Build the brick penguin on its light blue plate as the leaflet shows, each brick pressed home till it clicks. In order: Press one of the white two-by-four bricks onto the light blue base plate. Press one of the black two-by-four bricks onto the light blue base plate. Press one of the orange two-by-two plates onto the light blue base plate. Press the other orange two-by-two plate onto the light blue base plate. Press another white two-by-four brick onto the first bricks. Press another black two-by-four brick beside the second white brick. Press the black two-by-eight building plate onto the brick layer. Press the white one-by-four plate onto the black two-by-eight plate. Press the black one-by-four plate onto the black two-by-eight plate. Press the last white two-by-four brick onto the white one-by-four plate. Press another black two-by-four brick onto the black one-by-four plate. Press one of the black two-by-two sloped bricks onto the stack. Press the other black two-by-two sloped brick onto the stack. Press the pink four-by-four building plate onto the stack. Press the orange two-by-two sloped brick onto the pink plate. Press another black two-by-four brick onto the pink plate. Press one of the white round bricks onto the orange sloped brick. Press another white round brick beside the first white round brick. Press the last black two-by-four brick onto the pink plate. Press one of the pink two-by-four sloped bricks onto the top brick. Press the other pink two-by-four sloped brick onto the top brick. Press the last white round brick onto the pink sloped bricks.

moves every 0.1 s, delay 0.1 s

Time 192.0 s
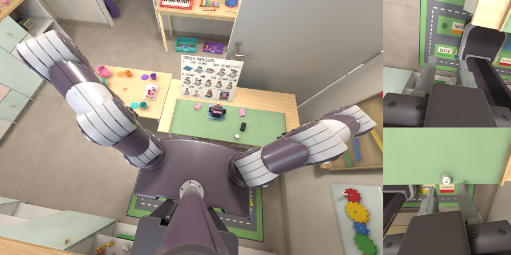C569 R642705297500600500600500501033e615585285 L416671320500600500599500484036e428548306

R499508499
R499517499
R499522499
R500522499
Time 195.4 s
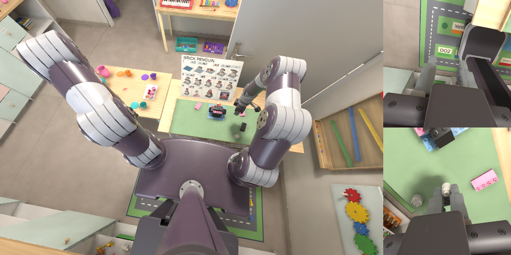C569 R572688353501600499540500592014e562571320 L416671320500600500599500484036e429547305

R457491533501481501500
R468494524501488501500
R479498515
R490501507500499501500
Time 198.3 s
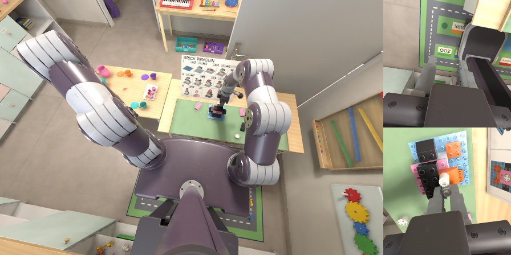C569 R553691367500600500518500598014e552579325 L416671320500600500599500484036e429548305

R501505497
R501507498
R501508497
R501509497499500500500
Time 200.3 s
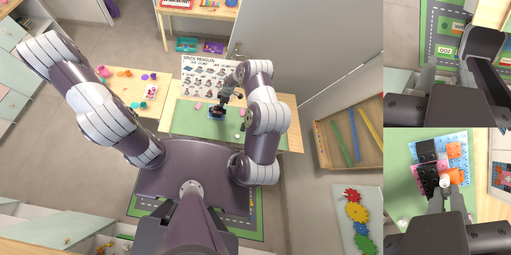C569 R553692367500600500518500598014e553579325 L416671320500600500599500484036e429547305

hold
hold
hold
R500498499
R500492499
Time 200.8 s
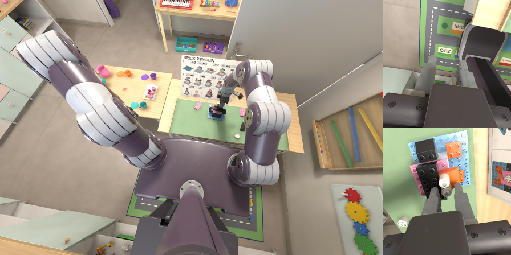C569 R553692367500600500518500598025e552579325 L416671320500600500599500484036e429547305

R504488496
R517491487500503500500
R530498477500505500540
R540509469500506500540
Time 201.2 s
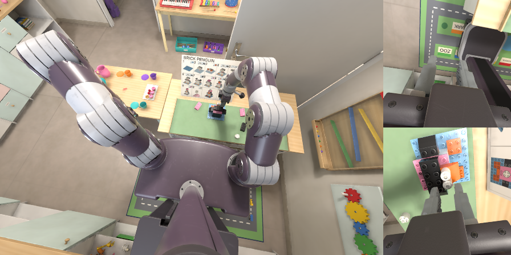C569 R558688364500600500521500598027e557574323 L416671320500600500599500484036e429547305

R544518466500506500539
R545522464500507500500
R544521465500507499500
R544521465500507499500
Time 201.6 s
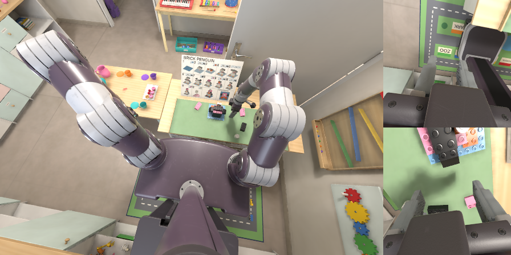C569 R575695350499600500529500596082e569576319 L416671320500600500599500484036e429548305

R543521465500507499500
R538518469500506499500
R532515475500504499500
R523511482
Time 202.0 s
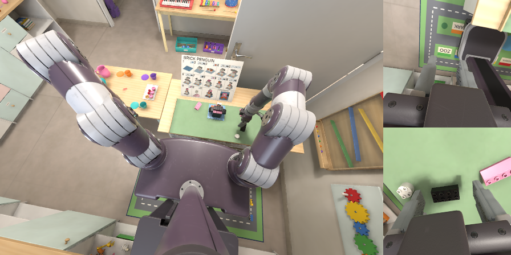C569 R593703336500600500538500592082e582581315 L416671320500600500599500484036e429548305

R514507489
R507504495
hold
hold
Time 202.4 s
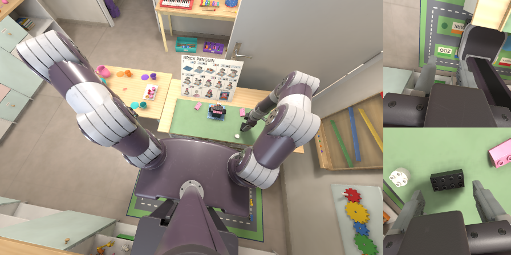C569 R597705333500600500539500592082e585582314 L416671320500600500599500484036e429548305

hold
hold
hold
R499501500
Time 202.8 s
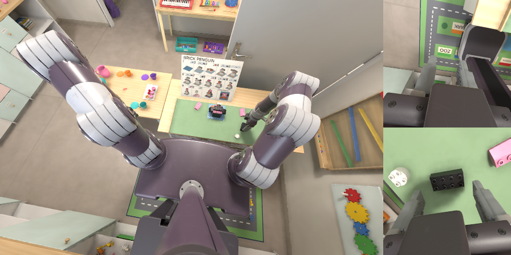C569 R597705333500600500539500592082e585582314 L416671320500600500599500484036e429548305

hold
hold
R500502499
R501510499
R501519499
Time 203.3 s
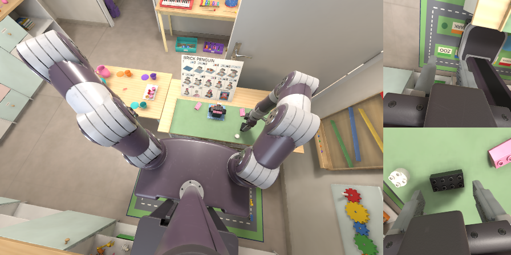C569 R597706333500600500539500592082e585583314 L416671320500600500599500484036e429548305

R500523500500501500500
R500522500
R500516500
R500509499
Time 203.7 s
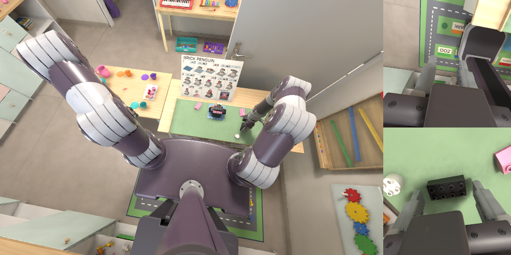C569 R596714333500600500539500592082e586591316 L416671320500600500599500484036e429548305

R500504499
hold
hold
R500501499500500500460
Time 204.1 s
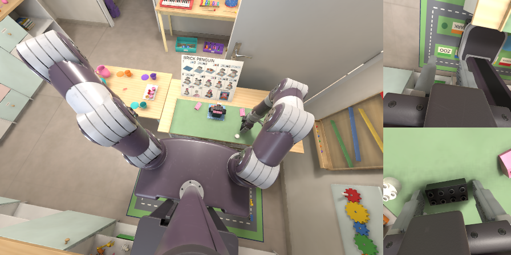C569 R596716333500600500539500592082e586592316 L416671320500600500599500484036e429548305

R500501499500500500460
R500500499500500500460
R500500500500500500490
R500501499500500500490
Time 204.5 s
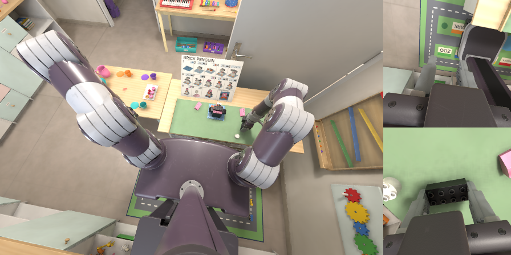C569 R596716333500600500539500592062e586592316 L416671320500600500599500484036e429548305

R500501499500500500490
hold
hold
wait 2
R499493500500504500500
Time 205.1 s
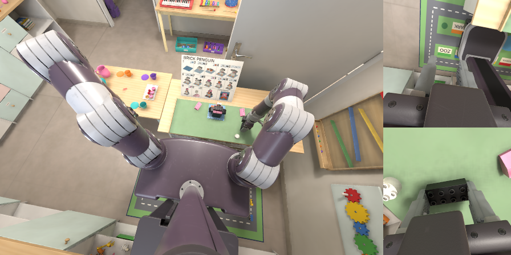C569 R596716333500600500540500592062e586592316 L416671320500600500599500484036e429547305

R497484501500510500500
R489475506500518500500
R480469511500525501500
R470469516500529501500
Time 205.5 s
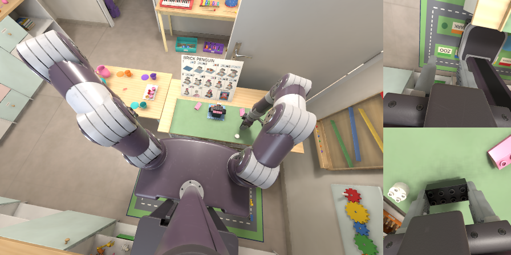C569 R592706336500600500560499580062e581583316 L416671320500600500599500484036e428548305

R464474519500530501500
R461477522500531500500
R460478522499532501500
R459479522499532501500
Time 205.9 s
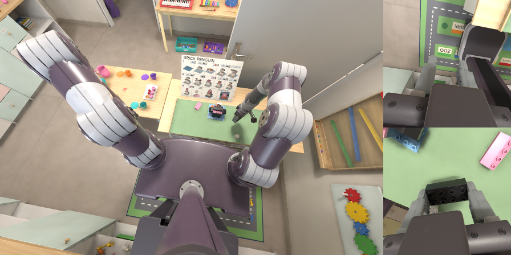C569 R575694346501600500591499541062e569574318 L416671320500600500599500484036e429548305

R460480522500531501500
R460480522500531501500
R461481522500530501500
R463486520500527501500
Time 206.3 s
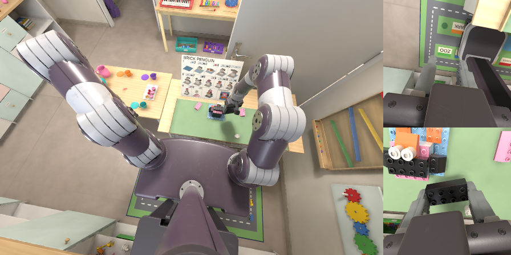C569 R561686354501600500600499503062e557569320 L416671320500600500599500484036e429548305

R467491518500523501500
R475497513500513501500
R483501509
R492502504501501500500
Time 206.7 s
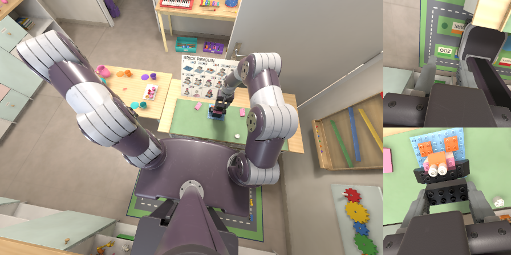C569 R549684361500600500598500482062e550570321 L416671320500600500599500484036e429547305

hold
hold
hold
hold
hold
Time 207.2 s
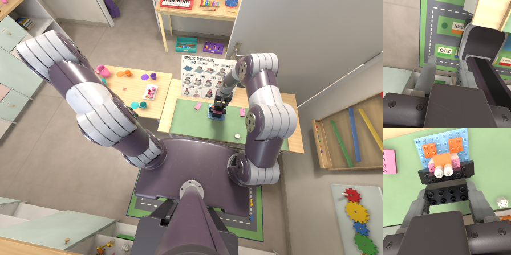C569 R549684361500600500598500482062e549570321 L416671320500600500599500484036e429548305

R500504500
R500508500
R500513500
R501516499
R502514499
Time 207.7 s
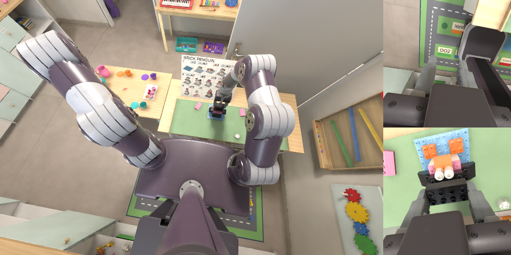C569 R549689361500600500598500482062e549574323 L416671320500600500599500484036e429548305

R503511500
hold
R501504499500500500500
R500504500
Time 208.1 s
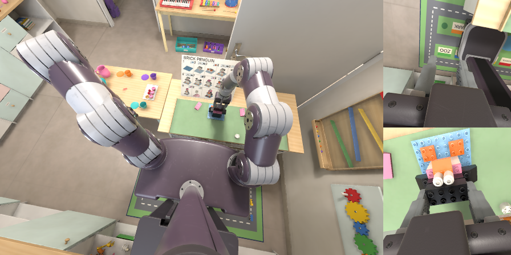C569 R549691362500600500598500482062e550576324 L416671320500600500599500484036e429548306

hold
R499504500
hold
R499503500
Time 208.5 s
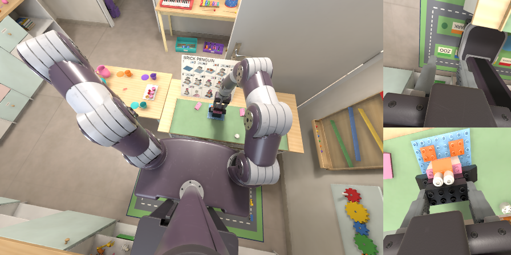C569 R549691362500600500598500482062e549576324 L416671320500600500599500484036e429548306

R499504500
R500507499
R501511497
R501514497499500500500
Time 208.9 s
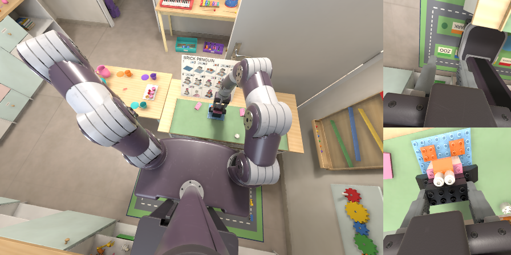C569 R549691362500600500598500482062e550576324 L416671321500600500599500484036e429548306

R501518496
hold
hold
R501509497499500501500
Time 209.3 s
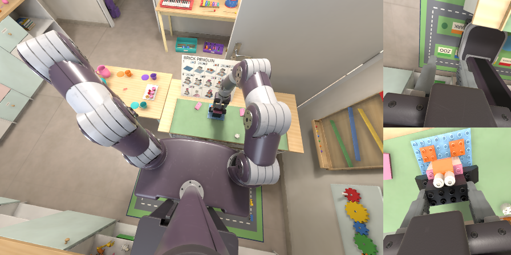C569 R549692363501600500598500482063e550577325 L416671321500600500599500484036e429548307

R501504499
R501503499
R501503499500500501500
hold
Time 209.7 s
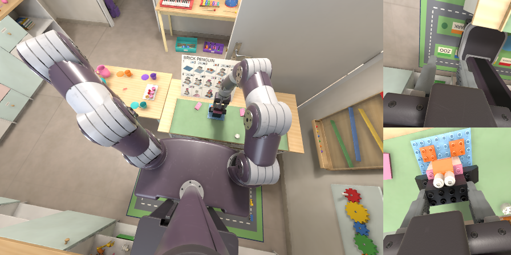C569 R549692362500600500598500482062e550577324 L416671320500600500599500484036e429548306

hold
R501501499500500500500
hold
hold
hold
